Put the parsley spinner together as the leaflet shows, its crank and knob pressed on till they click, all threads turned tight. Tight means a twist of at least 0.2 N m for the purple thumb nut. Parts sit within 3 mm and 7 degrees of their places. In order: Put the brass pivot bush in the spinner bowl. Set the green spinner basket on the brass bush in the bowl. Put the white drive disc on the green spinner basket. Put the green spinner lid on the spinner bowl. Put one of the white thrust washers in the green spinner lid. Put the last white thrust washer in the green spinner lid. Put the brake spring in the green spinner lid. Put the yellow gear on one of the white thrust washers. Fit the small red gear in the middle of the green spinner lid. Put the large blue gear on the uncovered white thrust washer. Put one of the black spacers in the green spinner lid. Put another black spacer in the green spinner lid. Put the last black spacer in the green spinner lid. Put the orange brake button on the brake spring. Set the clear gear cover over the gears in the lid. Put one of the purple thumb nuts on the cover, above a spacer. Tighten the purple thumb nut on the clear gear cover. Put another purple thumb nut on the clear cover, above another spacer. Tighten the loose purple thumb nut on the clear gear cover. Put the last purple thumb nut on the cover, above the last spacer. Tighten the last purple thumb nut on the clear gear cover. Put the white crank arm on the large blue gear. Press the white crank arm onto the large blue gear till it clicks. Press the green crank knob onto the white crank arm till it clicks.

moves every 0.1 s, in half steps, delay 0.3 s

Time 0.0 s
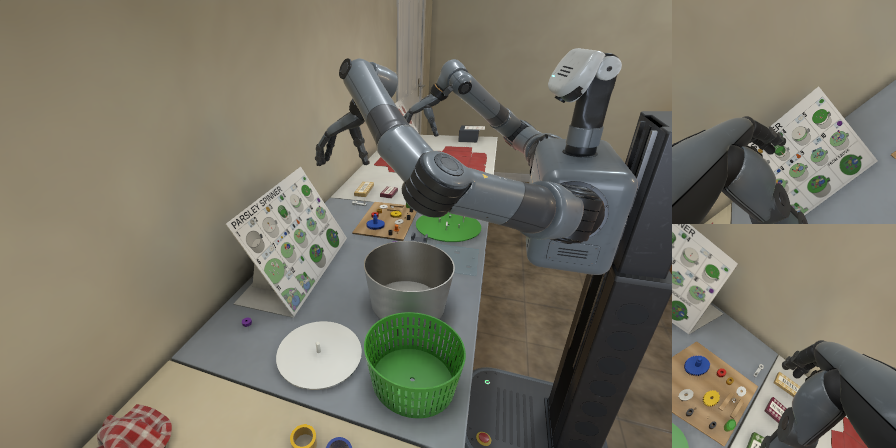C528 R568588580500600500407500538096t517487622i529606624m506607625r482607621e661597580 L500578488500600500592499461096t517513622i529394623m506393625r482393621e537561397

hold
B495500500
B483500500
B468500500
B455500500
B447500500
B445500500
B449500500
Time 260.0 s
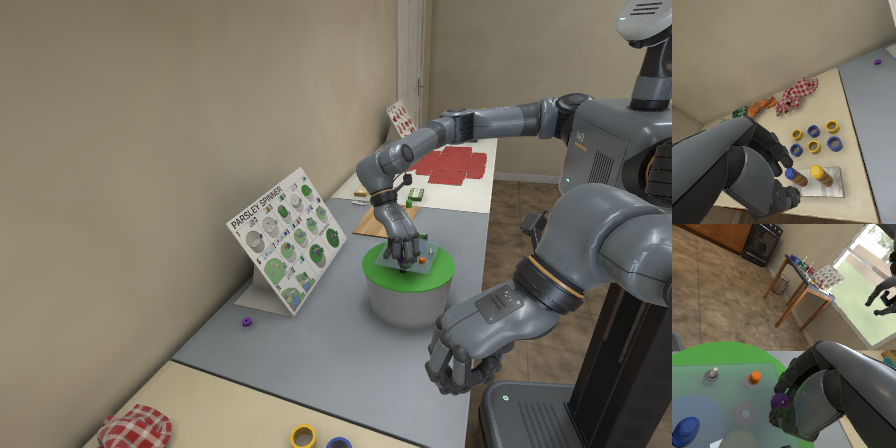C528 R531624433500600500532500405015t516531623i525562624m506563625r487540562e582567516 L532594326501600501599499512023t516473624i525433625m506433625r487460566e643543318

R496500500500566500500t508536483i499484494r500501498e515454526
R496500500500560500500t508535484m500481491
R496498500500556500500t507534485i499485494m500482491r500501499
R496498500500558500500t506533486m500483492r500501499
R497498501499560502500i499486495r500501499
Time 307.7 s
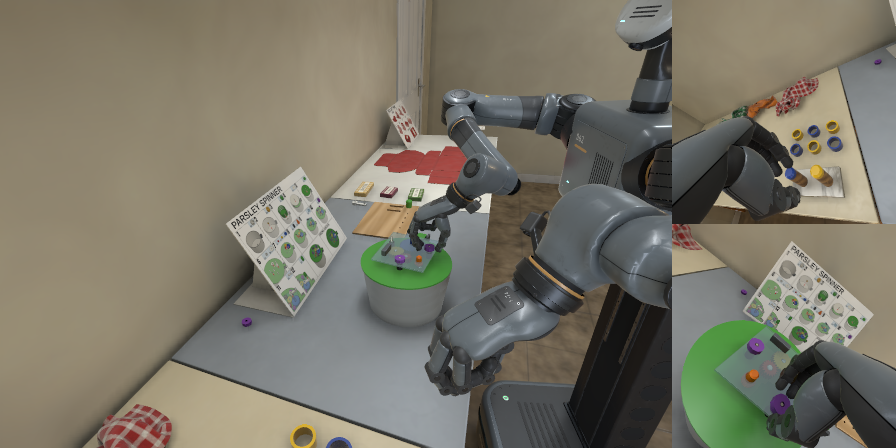C528 R549624445502600500407502537029t517524624i526570624m506570624r487540566e585557525 L532594326501600501599499512023t516473624i525433625m506433625r487460566e643544318

R500500500498404499500 L500500500
R500500500498410499500r500500501e532474532
R500498500498422499500
R500498500498432499500
R500498500498440499500e502460490
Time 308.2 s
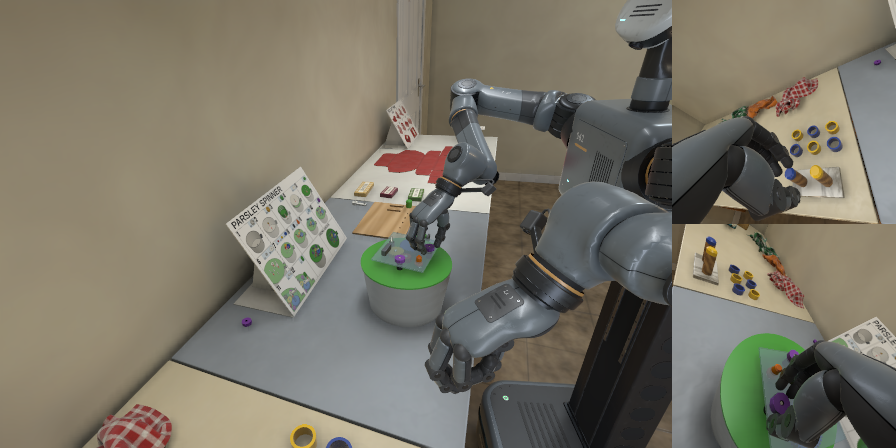C528 R550624445502600500413502451029t517524624i526570624m506570624r487540566e596552542 L532594327501600501599499512023t516473624i525433625m506433625r487460566e643543318

R499498502500448500500
R500498500499454502500
R500500500500454500500
R499500502501450498500 L500500500
R502500501500442500500
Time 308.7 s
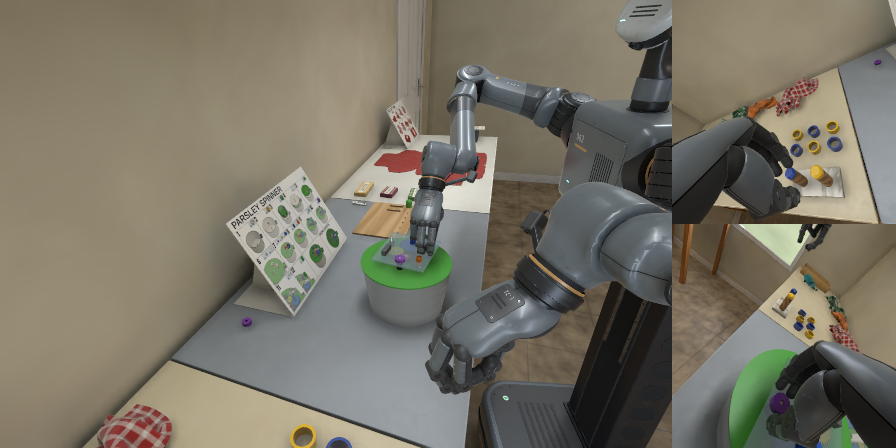C528 R550624446501600500457500410029t517524624i526570624m506570624r487540567e599543541 L532594326501600501599499512023t516473624i525433625m506433625r487460566e643544318

R502500501500432500500
R502500501501422498500
R500500500501412498500e461542450
R500500500500404500500
R500500500502398501500
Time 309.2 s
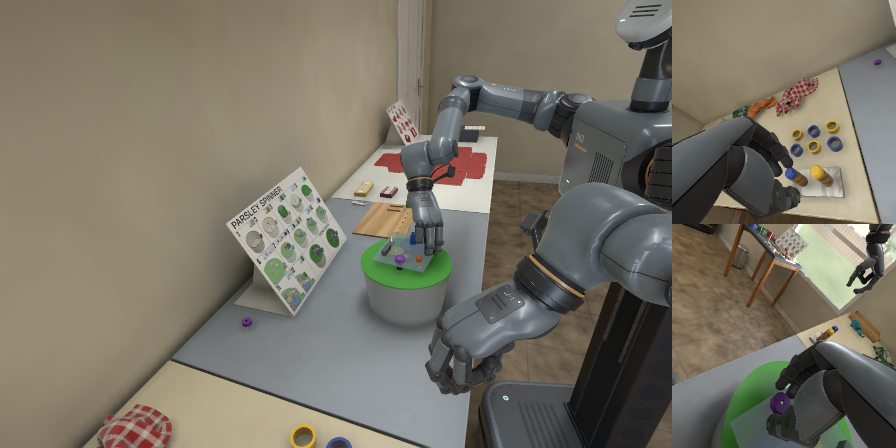C528 R549624446500600500507500400029t517524624i526570624m506570624r487540567e594551539 L532594326501600501599499512023t516473624i525433625m506433625r487460566e643544318

R500500500503402499500e463518416
R500500500503418499500
R500500500502436501500
R501500503502462501500
hold
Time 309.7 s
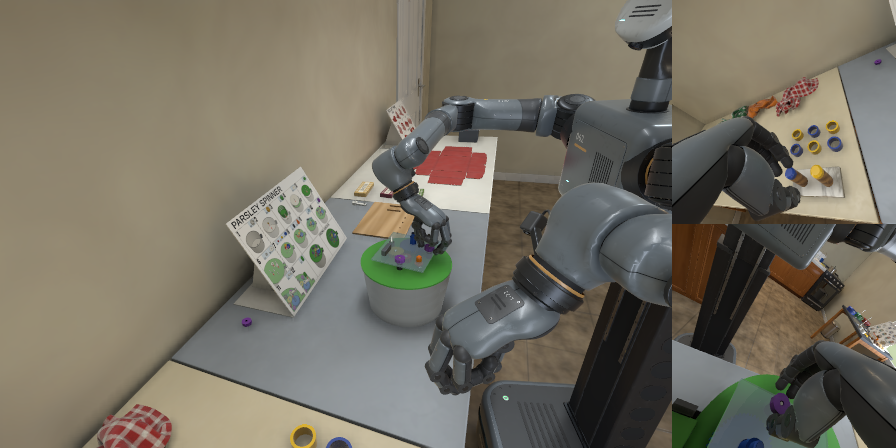C528 R549624446500600499582500442029t517524624i526570624m506570624r487540567e584561522 L532594326501600501599499512023t516473624i525433625m506433625r487460566e643543318

L498498504e498506499
Rt500503500i500498500m500498500 Le498506499
Rt500505500i500496500m500495500 L501500498
Rt500505500
Rt500499500i500496500m500495500
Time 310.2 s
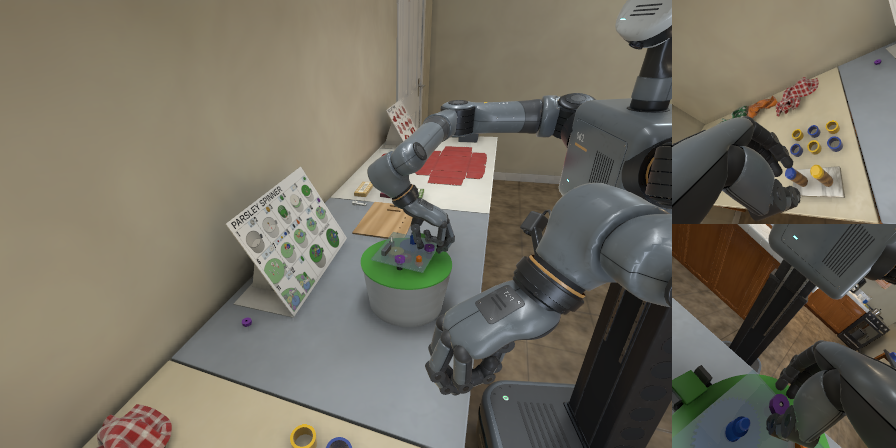C528 R549624446500600500595500470029t517524624i526570624m506570624r487540567e581562514 L532594326501600501599499512023t516473624i525433625m506433625r487460566e643544318

Rt500499500i500496500
Rt500503499i500501500m500500499
Rt501511497i500498499m500497498r500501498
Rt502519495i500494498m500494497r500500497
R500500500500504500500t502521494i499492498m500491497r500500497
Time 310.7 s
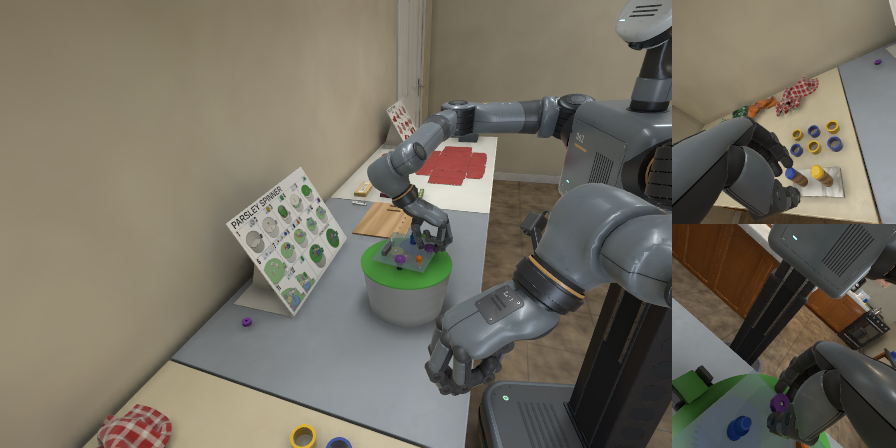C528 R549624446500600500595500470022t517526624i525564624m506564625r487540567e581562514 L532594326501600501599499512023t516473624i525433625m506433625r487460566e643544318

R500500500500526500500t502518495r500500497e503492519
R501500498500552500500t501518494i499492497m500490496r500500497
R503500499499576502500m500489496r500500497
R502500501499592502500i499492498r500500497e532482577
R500500500500598500500
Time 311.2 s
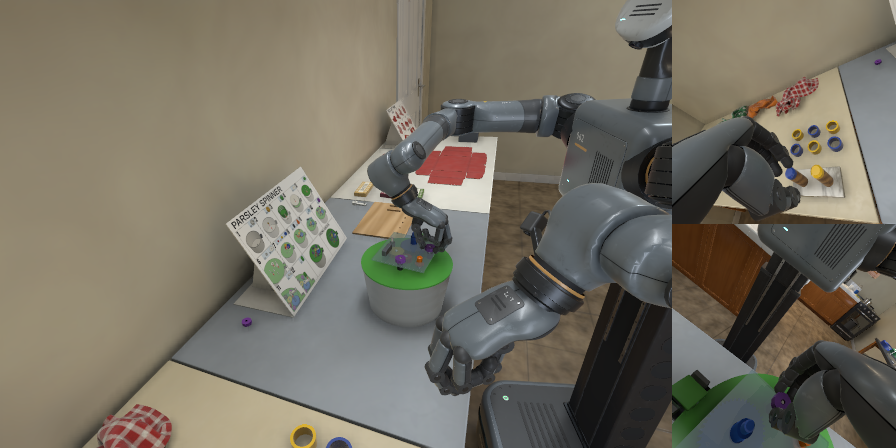C528 R549624446500600500592500462017t517531623i525564624m506564624r487540563e582561516 L532594326501600501599499512023t516473624i525433625m506433625r487460566e643543318

R498500499500598500500r500501497e544460569
R497500501500592500500
R497500501497584501500
R497500501499572502500r500501499e531444524
R497500501499562502500
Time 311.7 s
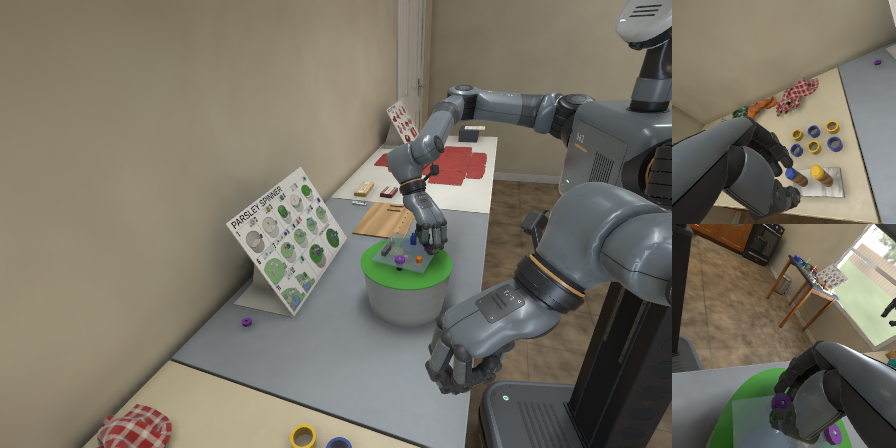C528 R549624446500600501526501403016t516531623i525563624m506564624r487541558e591555535 L532594326501600501599499512023t516473624i525433625m506433625r487460566e643544318

R497500501500554500500
R497500501500548500500
R497500501500544500500
R497500501500546500500 L499500502
R497502501500554500500
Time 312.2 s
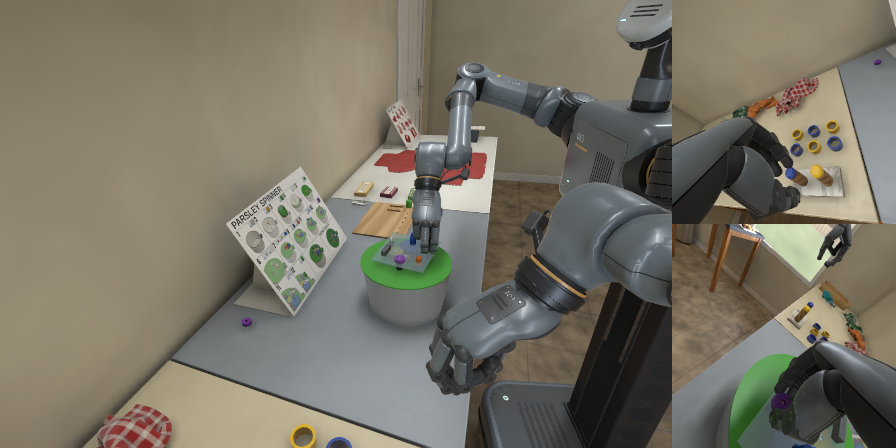C528 R550623446501600500466500406016t516530623i525563624m506564624r487542557e598542540 L532594326501600501599499512023t516473624i525433625m506433625r487460566e643544318

R497500503499562502500
R497500503499574502500
R495500502500584500500
R495500502500594500500e465522465
R496500505500600500500e458510447 L497500503
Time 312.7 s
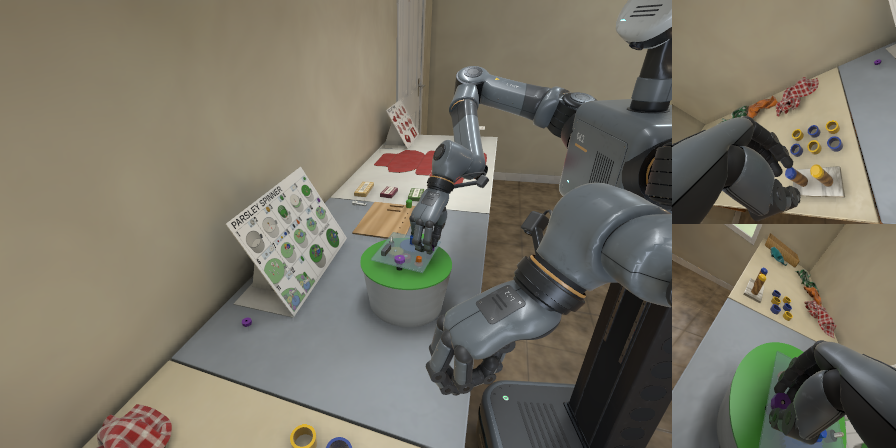C528 R550624445502600500425501434016t517530623i525563624m506564624r487542557e599545542 L532594326501600501599499512023t516473624i525433625m506433625r487460566e643544318

R497500503500600500500
R497500503502598501500e455510423
R497500503502586501500
R498500504502566501500t502515496i500496498m500493497r500501499
R498500504503536499500t501505499i500499500m500498499r500501500
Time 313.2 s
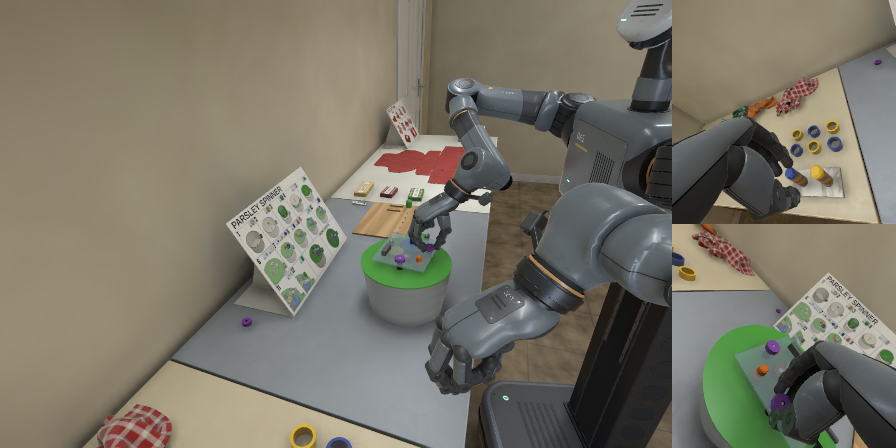C528 R550624446502600498402502517016t517529623i525562624m506563624r487542557e589551532 L532594326501600501599499512023t516473624i525433625m506433625r487460566e643544318

R499500502501512498500t500499500i500501500m500501500r500499500
Ri500502500r500499501
Rt500499500i500502500m500502500 L502500501
Rt500499500i500503500m500503500
Rt500497499i500504500m500504500
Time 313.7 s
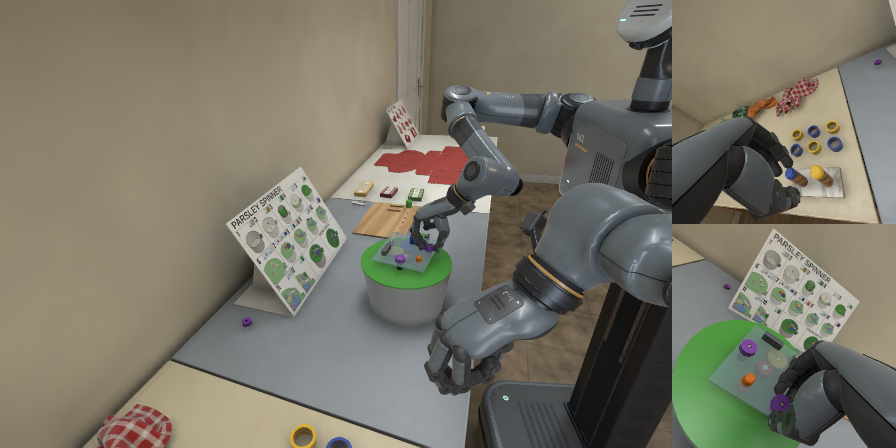C528 R549624446501600499416501555020t516527623i525563624m506564624r487542557e584554520 L532594326501600501599499512023t516473624i525433625m506433625r487460566e643544318

hold
Rm500502500
Rt500500501i500502500m500502500r500499504
Ri500502501r500499505
Rr500499506
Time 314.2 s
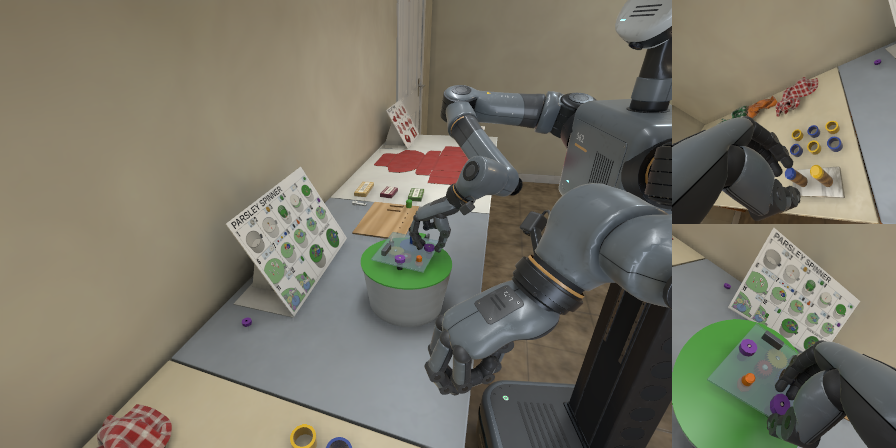C528 R549624446501600499416501555027t516524623i525567624m506568624r487542557e584554520 L532594326501600501599499512023t516473624i525433625m506433625r487460566e643544318

Rr500499505
hold
Rr500500502
R500500500500496500500
R500500500500474500500r500500501e509488519
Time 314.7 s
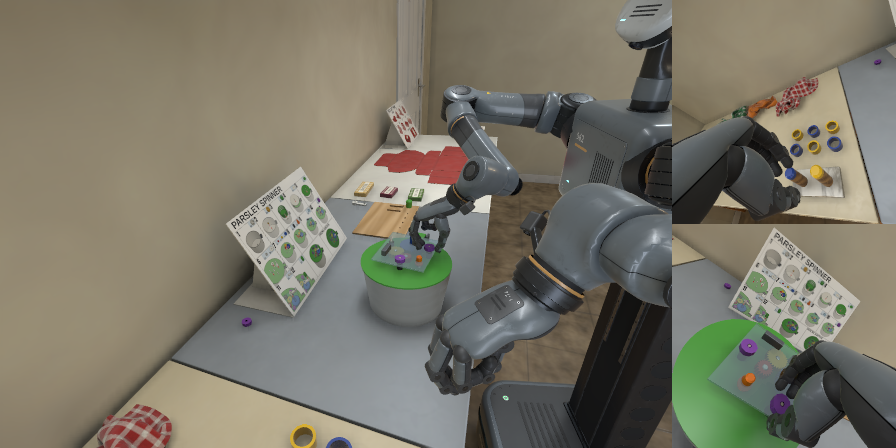C528 R549624446501600499416501555029t516524624i526570625m506569624r487540565e584554520 L532594326501600501599499512023t516473624i525433625m506433625r487460566e643544318

R501500503500450500500
R501500503500426500500
R502500501500408500500e539486570
R502500501498400499500
R502500501498400499500
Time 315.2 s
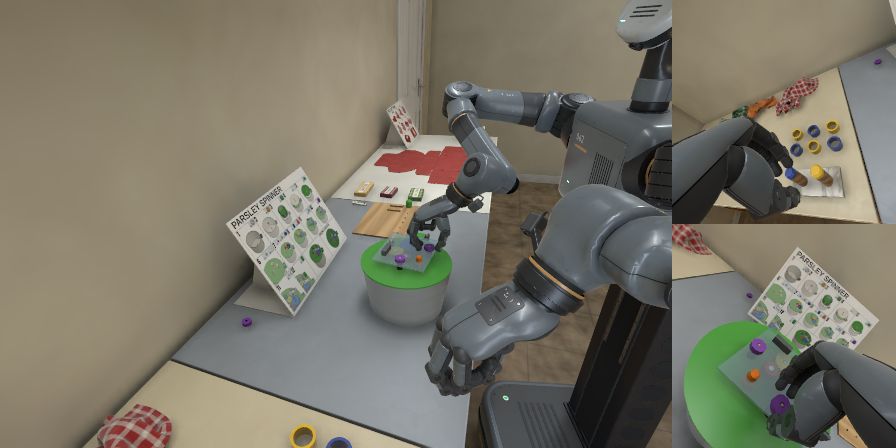C528 R549624446501600500405501530029t516524624i526570625m506570624r487540567e586552524 L532594326501600501599499512023t516473624i525433625m506433625r487460566e643544318

R502500501498406499500e541480546
R503500499498412499500
R501498498498422499500
R500500500498432499500
R500500500498442499500e501456483
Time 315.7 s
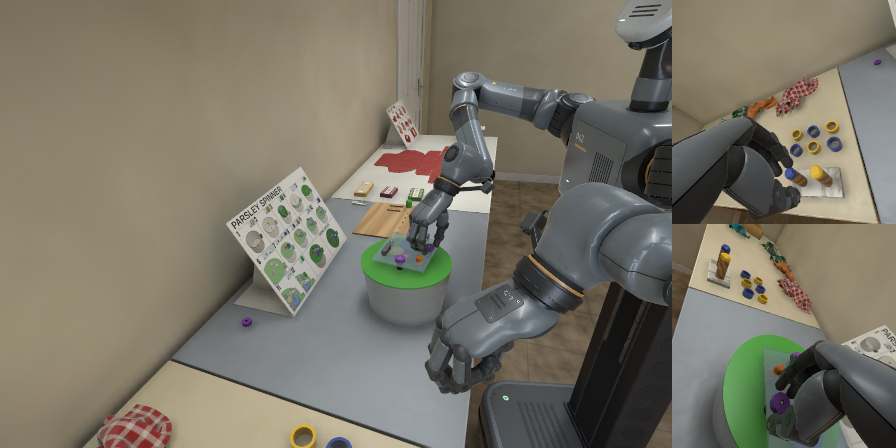C528 R550624446502600500417502444029t516524624i526570625m506570624r487540567e597548541 L532594327501600501599499512023t516473624i525433625m506433625r487460566e643544318

R497498501500450500500
R497498501500456500500
R500500500500458500500
R502500501500452500500
R502500501500444500500
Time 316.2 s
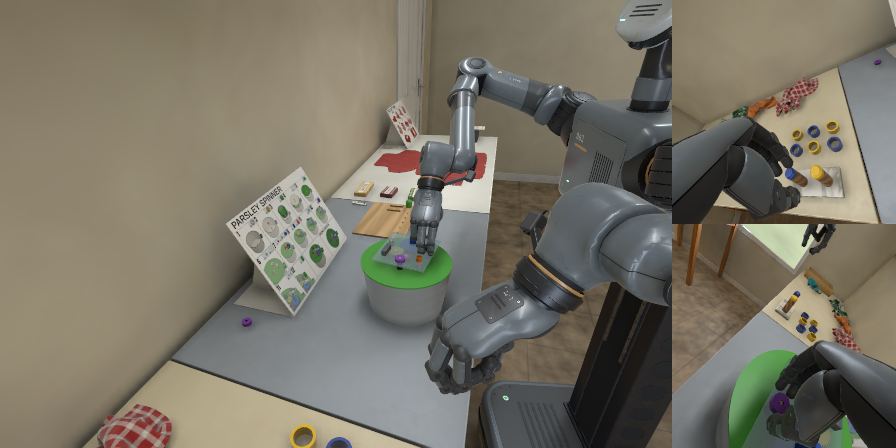C528 R549624446501600500460500408029t516524624i526570625m506570624r487540567e599538539 L532594326501600501599499512023t516473624i525433625m506433625r487460566e643544318

R502500501501434498500
R502500501501424498500
R502500501500414500500e463552460
R500500500500406500500
R500500500502400501500e458532427
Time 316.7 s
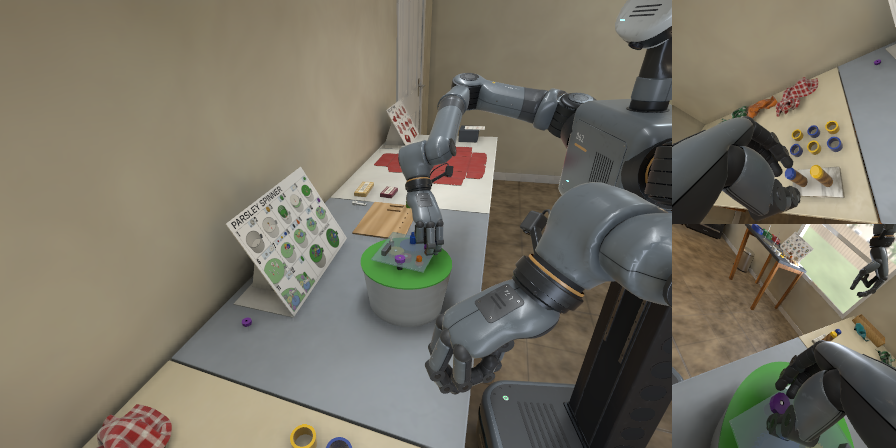C528 R549624446500600500504500400029t516524624i526570625m506570624r487540567e595548538 L532594327501600501599499512023t516473624i525433625m506433625r487460566e643544318

R500500500503400499500
R500500500503416499500
R500502500502436501500e481504444
R501500503502464501500
hold
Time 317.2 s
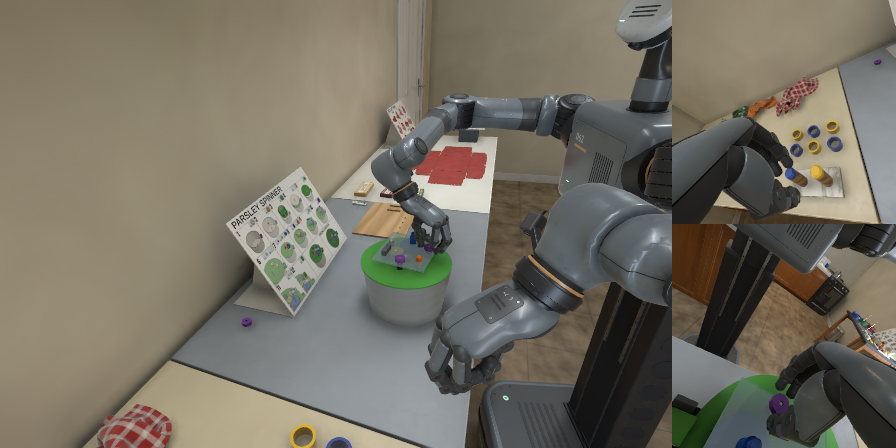C528 R549624446500600499579500439029t516524624i526570625m506570624r487540567e584559523 L532594326501600501599499512023t516473624i525433625m506433625r487460566e643544318

R500500504502498501500
Rt500504500i500496500m500498501
R500500500t500506500i499494500m500496501
Ri499494500m500496500
R501500498t501500500m500494500
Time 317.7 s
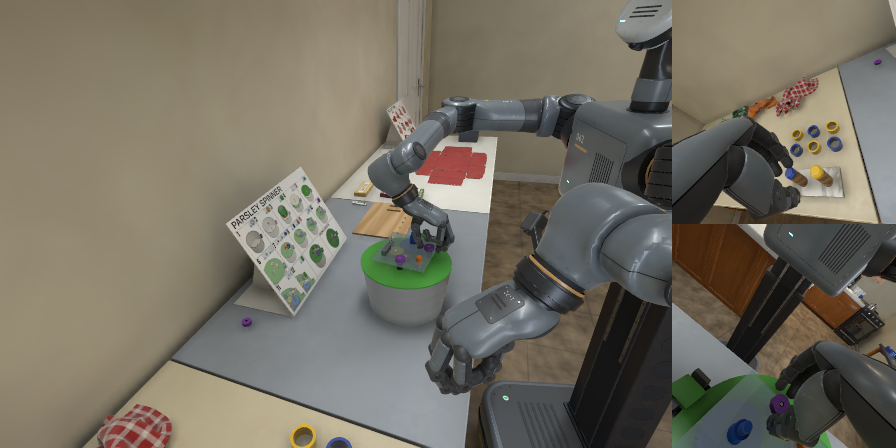C528 R549624446500600500594500466029t516524624i526570625m506570624r487540567e582560515 L532594326501600501599499512023t516473624i525433625m506433625r487460566e643544318

Rt501506498i500497499m500498499
Rt501514496i500494498m500496498r500500497
Rt502522493i499491497m500493496
Ri499490497r500500497
R500500500500504500500t502520494i499489497m500492497r500500497
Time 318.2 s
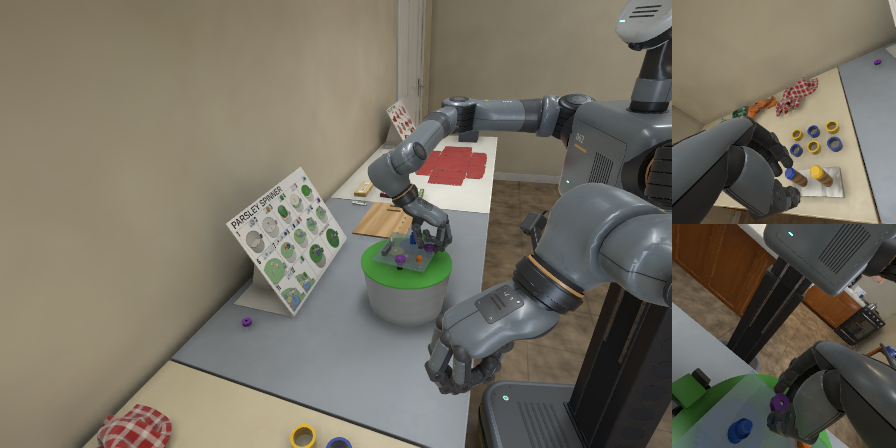C528 R549624446499600500594501466020t517528624i525564625m506564624r487540566e582560515 L532594326501600501599499512023t516473624i525433625m506433625r487460566e643544318

R500498500500526500500r500500497
R502498501500552500500i499489496r500500497
R502500501500576500500r500500497e523486562
R500500500499592502500
R500500500499598502500t504520494r500501498e540468574
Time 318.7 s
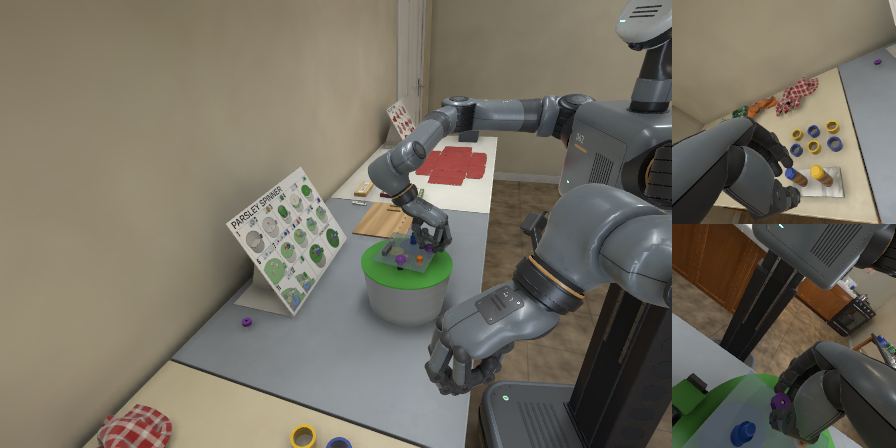C528 R549624446500600501588501453017t516530623i525564625m506563624r487540561e582560517 L532594326501600501599499512023t516473624i525433625m506433625r487460566e643544318

R500500500500598500500
R498500499500592500500e541450551
R498500499497582501500i499489497r500501499
R497500501499570502500e529438515
R497500501499560502500
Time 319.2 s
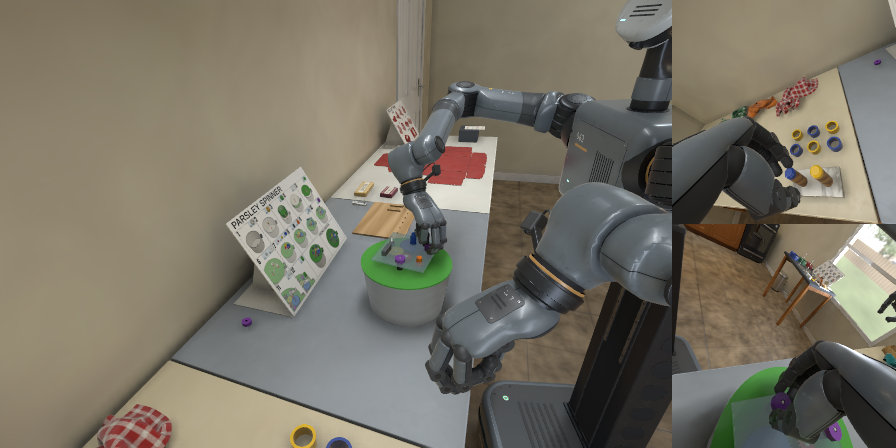C528 R549624446501600501522501402017t516530623i525564624m506563624r487541558e591553535 L532594326501600501599499512023t516473624i525433625m506433625r487460566e643544318

R498500499499550502500
R498498499500544500500
R499498502498542499500t502516495i499490497m500495498r500501499
R499500502498542499500t502512497i499492498m500496499
R500500500500550500500
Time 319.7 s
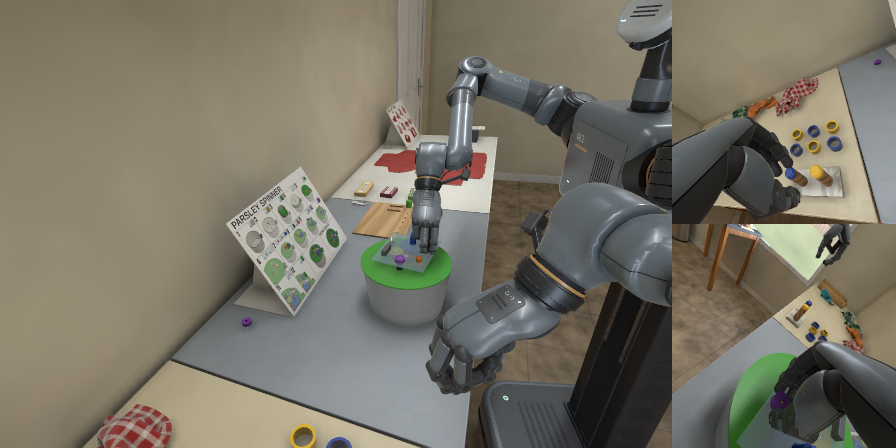C528 R550624446500600500465500406017t517530623i525564625m506563624r487542557e598538538 L532594326501600501599499512023t516473624i525433625m506433625r487460566e643544318

R498500499500560500500t502514496i499491497m500495498
R497500501499574502500t502516495m500494497
R497500501499586502500t502517495i499490497e478532486
R496500500499594502500
R496500500500598500500t502519494i499489497m500494498e457510444
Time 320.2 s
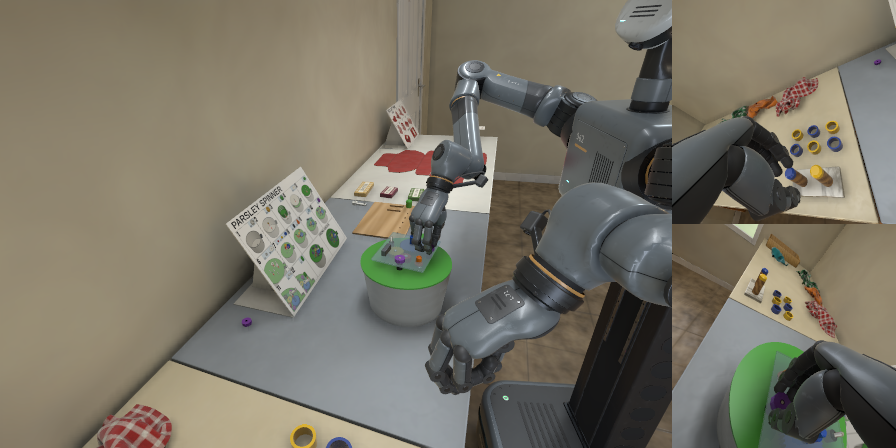C528 R550624446502600500430501428018t517529624i525564625m506563624r486543556e599541541 L532594326501600501599499512023t516473624i525433625m506433625r487460566e643544318

R497500501500602500500
R497500501502600501500e456504422
R497500503502586501500t503518494
R497498503503564499500t502514496i499492497m500496498
R498498504501538498500t501505499i500498499m500499499
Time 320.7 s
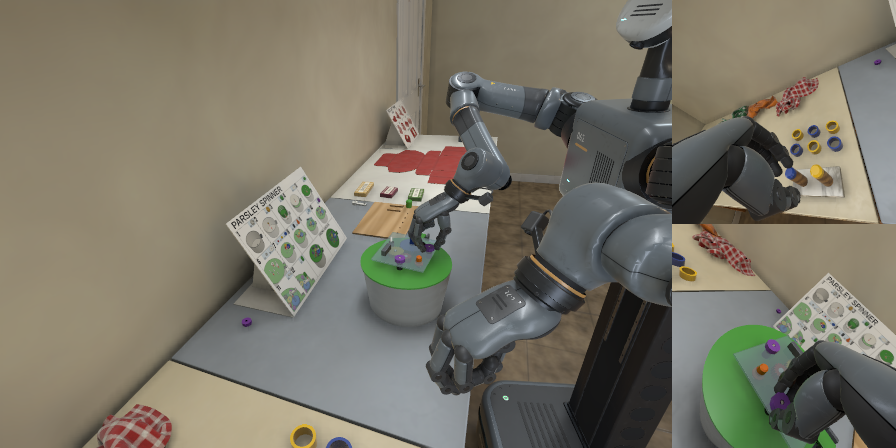C528 R550624446502600499400502508017t516530623i525564625m506563624r486543556e590547531 L532594326501600501599499512023t516473624i525433625m506433625r487460566e643544318

Rt501500500i500501500m500501500 L498498504
Rt500499500i500502500m500501500
Ri500503500m500502500
Rt500499499i500503500m500503500
R500502500t500497499i500505500m500505500r500499502 L501500498
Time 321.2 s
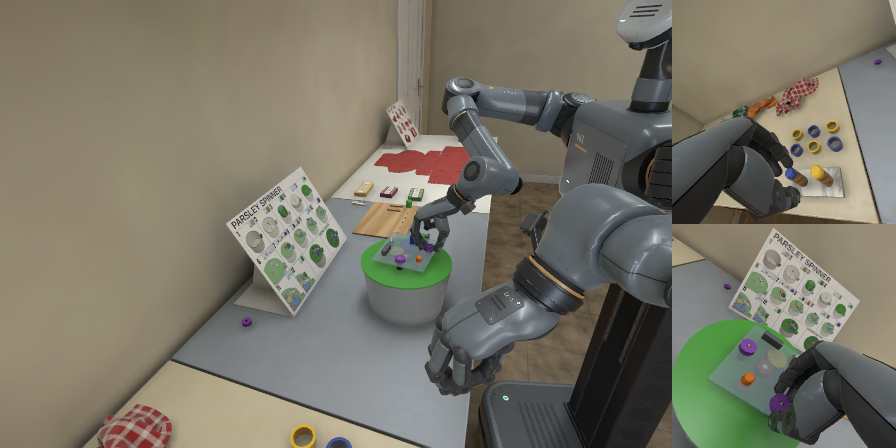C528 R549624446501600499416501555020t516527624i525564625m506563624r486543556e584549519 L532594326501600501599499512023t516473624i525433625m506433625r487460566e643544318

Rr500499505
Rt501498500m500503501r500497506
Rm500502501r500498506
Rt501500501r500499505
Rr500500504
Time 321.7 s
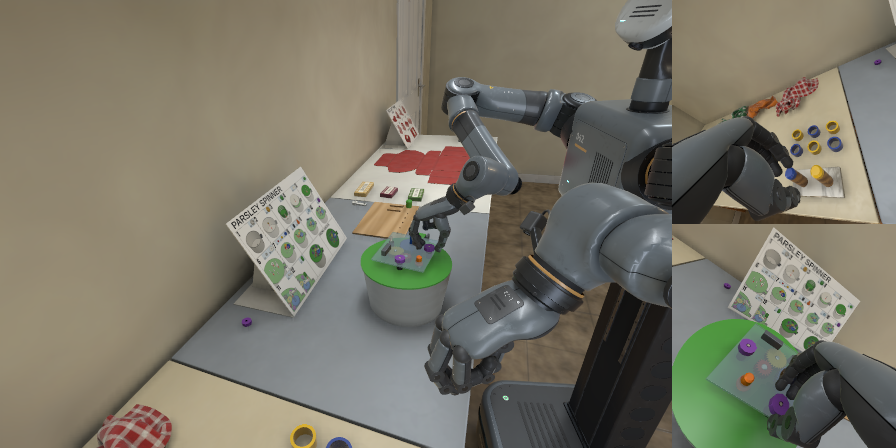C528 R549624446501600499416501555029t516523623i526570625m506568624r487542560e584549519 L532594326501600501599499512023t516473624i525433625m506433625r487460566e643544318

Rm500501500
hold
hold
R498500499500476500500
R498500499500448500500e517488536
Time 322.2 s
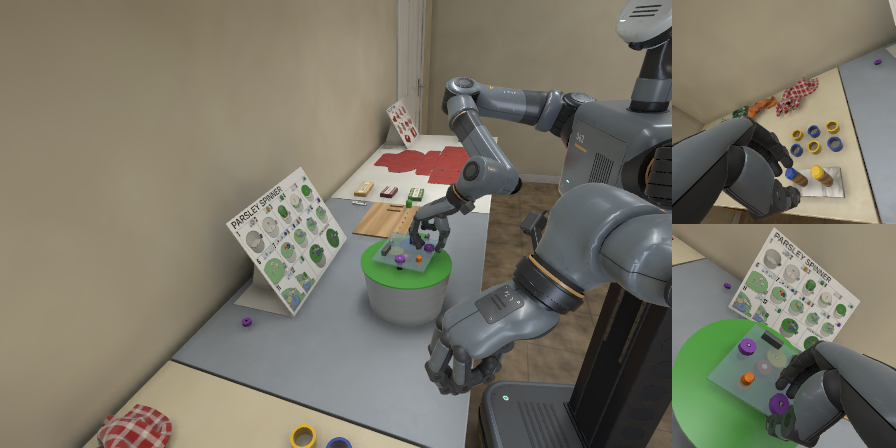C528 R549624446501600499416501554030t517523624i526570625m506570625r487540566e584549519 L532594326501600501599499512023t516473624i525433625m506433625r487460566e643544318

R500500500500426500500
R502500501500412500500
R504500502498406499500e544494574
R503498499498404499500
R501498498497406501500e541484551
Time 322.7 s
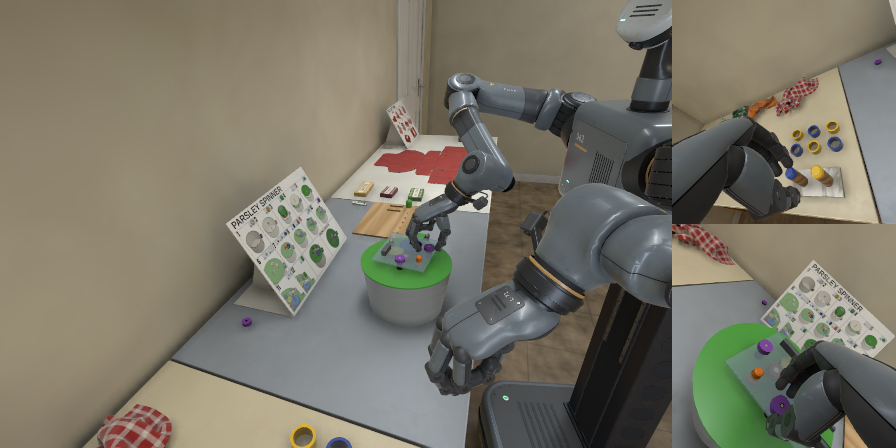C528 R549624446502600500401502515030t517523624i526570625m506570624r487540566e587547526 L532594326501600501599499512023t516473624i525433625m506433625r487460566e643544318

R500500500497412501500
R500498500498430499500
R500498500498452499500
R500498500499476502500
R498498499500492500500
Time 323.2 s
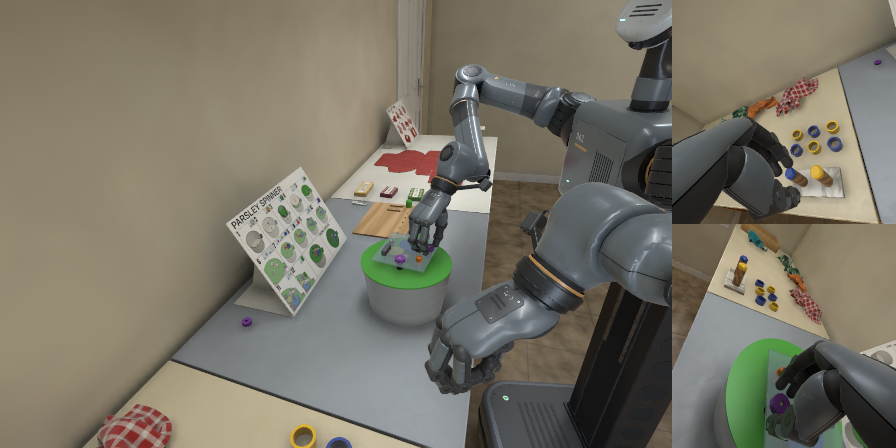C528 R550624446501600500419501441030t517523624i526570625m506570624r487540566e598543541 L532594326501600501599499512023t516473624i525433625m506433625r487460566e643544318

R500498500
Rt500504500i500498500m500497500
Rt500506500i500496500m500495500
Rt500506500i500496500m500495500
Rt500500499i500495500m500495500
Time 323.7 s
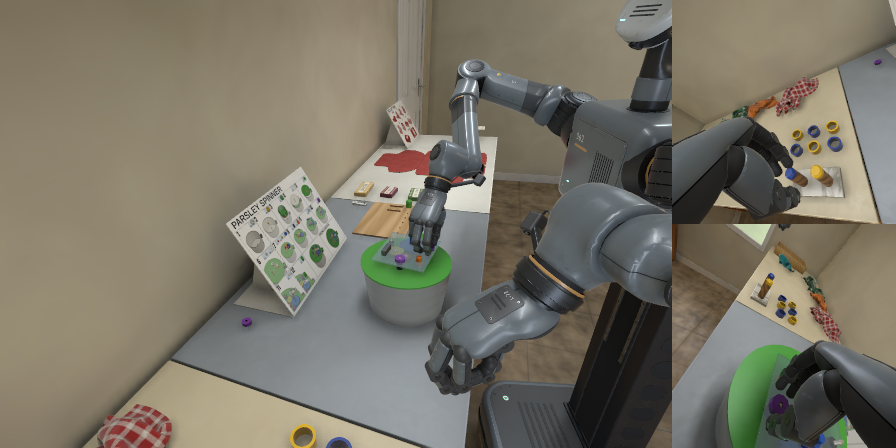C528 R550623446501600500435501424030t517523624i526570625m506570624r487540566e599540541 L532594326501600501599499512023t516473624i525433625m506433625r487460566e643544318

Rt500502499i500498500m500499500
Rt500507498m500499499
Rt501514497i500497499m500497498r500500497
Rt500511498i500498499
R498500499500502500500t500512497i500496499m500497499r500500497
